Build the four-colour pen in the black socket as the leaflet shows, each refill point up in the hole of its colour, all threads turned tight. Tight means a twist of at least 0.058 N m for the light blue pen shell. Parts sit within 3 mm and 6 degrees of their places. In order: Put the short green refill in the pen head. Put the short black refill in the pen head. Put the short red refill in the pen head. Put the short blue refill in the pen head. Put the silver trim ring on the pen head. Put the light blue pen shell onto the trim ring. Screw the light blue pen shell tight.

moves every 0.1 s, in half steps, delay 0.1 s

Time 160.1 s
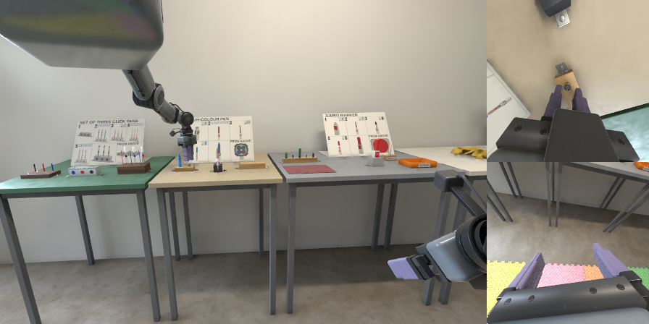C513 R574564340507565576594470517094e541458250 L425570561500600500449500414025e411487482

hold
hold
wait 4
L500514500
L500526500
L499526498
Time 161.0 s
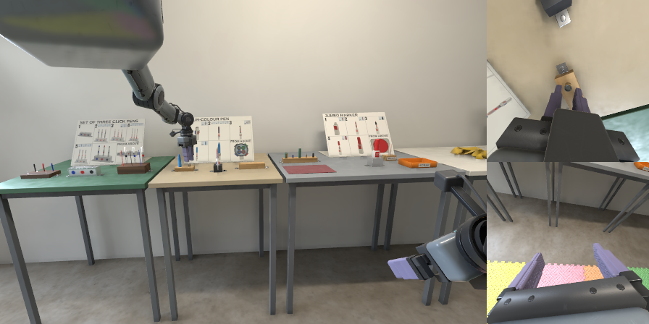C513 R574564340507565576594470517094e541458250 L425570561500600500449500414025e411488482

L500518500
L500510500
hold
hold
L500500500500500500485
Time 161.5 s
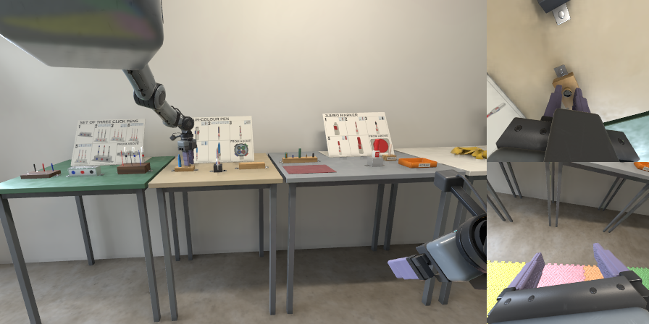C513 R574564340507565576594470517094e541458250 L425575561500600500449500414025e412487483

hold
hold
hold
hold
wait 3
L500492500
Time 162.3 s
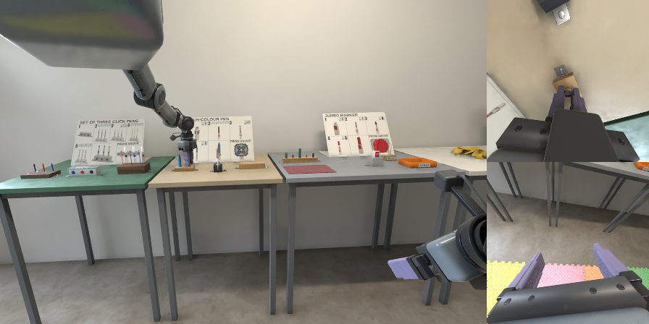C513 R574564340507565576594470517094e541458250 L425575561500600500449500414016e412487483

L500480500
L501464502
L504456500
L522454499
L545456497
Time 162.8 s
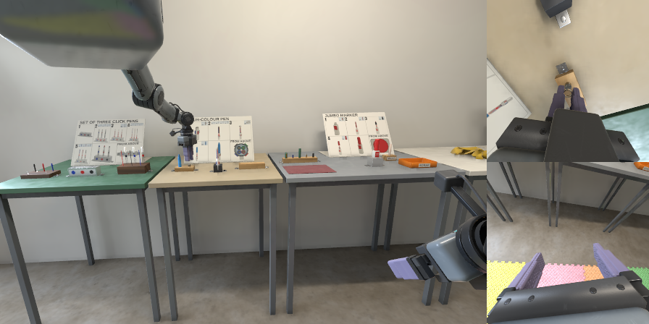C513 R574564340507565576594470517094e541458250 L425568561500600501449501414016e411488482

L564454495498502501500e538506500
L574450494
L579452490499502498500
L581458485
L580468479
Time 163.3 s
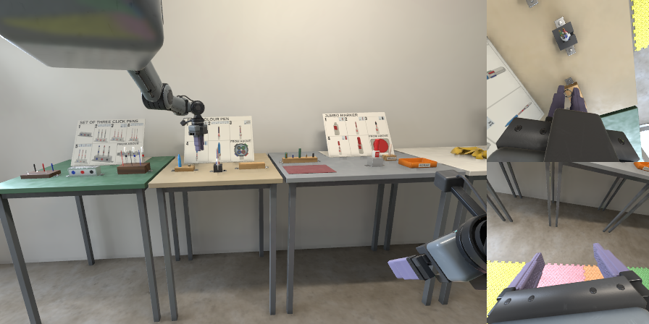C513 R574564340507565576594470517094e541458250 L442555559500600500448500415016e420489482

L577478476498502501500
L562490476
L544498482500500500500
L530502488
L522500494
